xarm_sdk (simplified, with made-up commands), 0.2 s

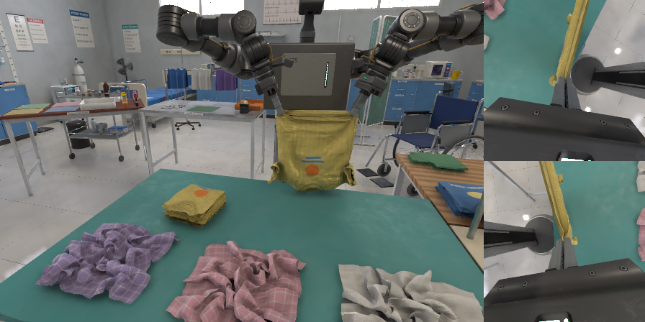R 395 -126 1096, 0 42 -91, 100 -6 -3, 3. L 395 117 1095, 0 -42 -91, -100 -6 3, 3. Base. Camera 1311 -198 1277, -93 -6 -37, -6 100 0
right.set_servo_cartesian([395.3, -125.5, 1095.5, -178.2, -24.7, 86.0])
right.set_gripper_position(22)
left.set_servo_cartesian([395.1, 116.8, 1095.2, 178.4, -24.8, -86.1])
left.set_gripper_position(20)
base.move(0.0, 0.0, 0.0)

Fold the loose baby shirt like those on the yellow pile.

right.set_servo_cartesian([414.2, -126.0, 1075.3, -178.2, -23.0, 84.0])
right.set_gripper_position(38)
left.set_servo_cartesian([414.0, 116.6, 1075.1, 178.2, -23.2, -84.0])
left.set_gripper_position(0)
